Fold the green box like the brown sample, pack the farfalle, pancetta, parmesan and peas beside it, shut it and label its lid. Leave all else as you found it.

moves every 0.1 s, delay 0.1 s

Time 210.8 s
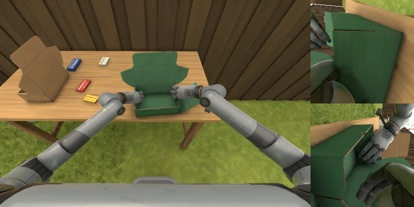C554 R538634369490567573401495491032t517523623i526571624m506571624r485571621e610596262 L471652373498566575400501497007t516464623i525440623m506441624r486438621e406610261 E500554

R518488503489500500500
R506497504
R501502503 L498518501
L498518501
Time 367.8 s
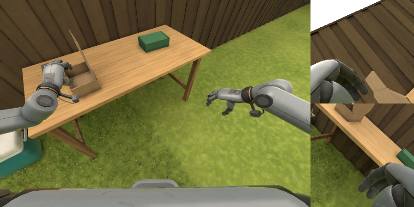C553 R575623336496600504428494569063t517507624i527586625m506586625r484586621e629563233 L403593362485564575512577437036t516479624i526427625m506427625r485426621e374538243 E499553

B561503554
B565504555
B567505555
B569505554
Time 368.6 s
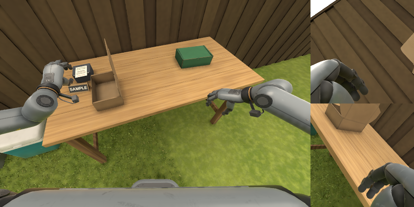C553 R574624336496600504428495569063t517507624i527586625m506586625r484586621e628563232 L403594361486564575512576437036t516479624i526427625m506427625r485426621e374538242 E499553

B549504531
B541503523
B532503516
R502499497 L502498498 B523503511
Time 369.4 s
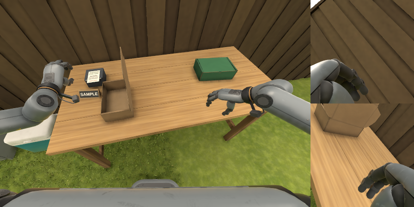C553 R575623336496600504428495569063t517507624i527586625m506586625r484586621e628563237 L404593362486564575512577437036t516479624i526427625m506427625r485426621e374538244 E499553

hold
hold
hold
L500500500
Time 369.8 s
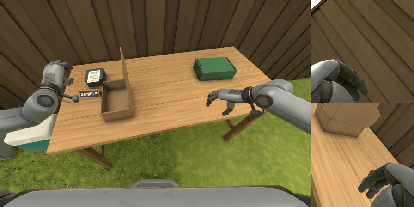C553 R575623336496600504428495569063t517507624i527586625m506586625r484586621e629563237 L404594362486564575512576437036t516479624i526427625m506427625r485426621e374538243 E499553

hold
hold
hold
B500500500 E509495
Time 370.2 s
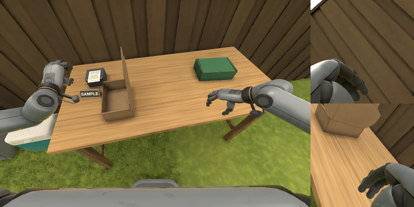C553 R575623336496600504428495569063t517507624i527586625m506586625r484586621e628563237 L404594362486564575512577437036t516479624i526427625m506427625r485426621e374538244 E499553

E533482
E565464
E591449
E601443
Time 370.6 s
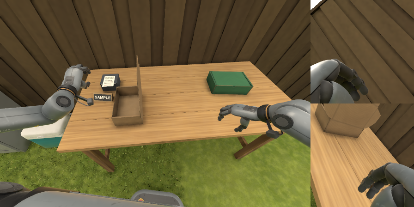C546 R595626316497600504445495583063t517507624i527586625m506586625r484586621e626565208 L434596378502564577498577436036t516479624i526427625m506427625r485426621e379540269 E512546

E590450
E560466
hold
hold
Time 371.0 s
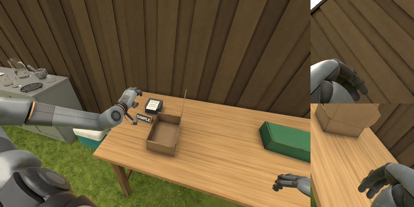C536 R617629282499600505473495596063t517507624i527586625m506586625r484586621e613568169 L482599390525564572478577439036t516479624i526427625m506427625r485426621e397544303 E530536

hold
hold
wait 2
L509511516499500500500
L517523532497500501500
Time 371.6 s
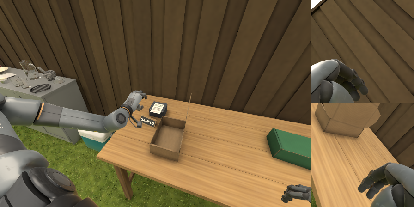C536 R618629280499600505474495596063t517507624i527586625m506586625r484586621e613569168 L485600391526564572477577440036t516479624i526427625m506427625r485426621e398548306 E530536

L521529540496499501500
L521529540497499501500
L521527538497500501500e525540521
L521526537497500501500e529533521
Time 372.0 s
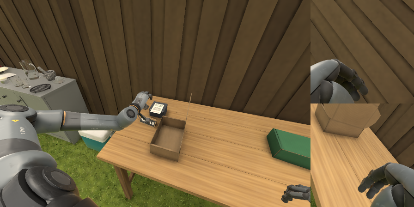C536 R618629280499600505474495596063t517507624i527586625m506586625r484586621e613569167 L493612408525568569477573436036t516479624i526427625m506427625r485426621e406569315 E530536

L519527534497499501500
L516530530497499501500
L511537521498500501500
L506542511
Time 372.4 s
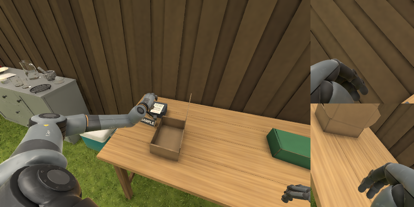C536 R617629280499600505474495596063t517507624i527586625m506586625r484586621e612569167 L501626423523572566476569432036t516479624i526427625m506427625r485426621e418582321 E530536

L502530503
hold
hold
hold
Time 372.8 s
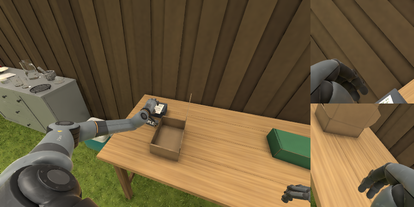C536 R618629280499600505474495596063t517507624i527586625m506586625r484586621e613569168 L502634424523572566476570432036t516479624i526427625m506427625r485427621e422587321 E530536

hold
hold
L500500501
hold
hold
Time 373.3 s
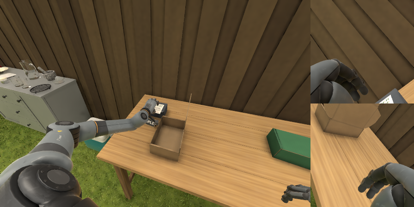C536 R618629280499600505474495596063t517507624i527586625m506586625r484586621e613569168 L502634424523572566476570432036t516479624i526427625m506427625r485427621e422587321 E530536

hold
L501514501e506505501
L501528503e513512501
L502531504e516514501
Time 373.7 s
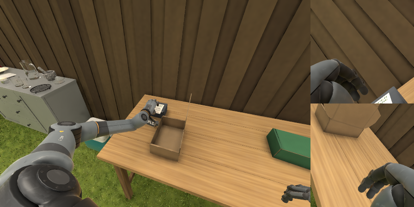C536 R618629280499600505474495596063t517507624i527586625m506586625r484586621e613569168 L502642425523572566476570432036t516479624i526427625m506427625r485427621e424590321 E530536

L502525506
L504514511
L505505513t500497500i500503500m500503500r500503500
L503500508t501496500m500501500
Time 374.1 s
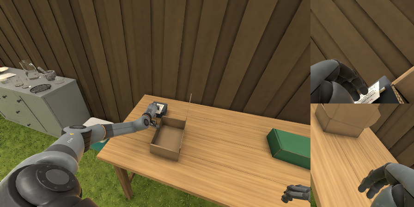C536 R618629280499600505474495596063t517507624i527586625m506586625r484586621e613569168 L504647429523572566476570432035t516479624i526428625m506427625r485427621e431593323 E530536

Lt501491498i500505499m500502499r501506500
L498499498t500496500i500504500m500504500r500504500
L498499497t500497500i500502500m500501500r500505500
L499500497t500493499i500505499m500502500r500504500
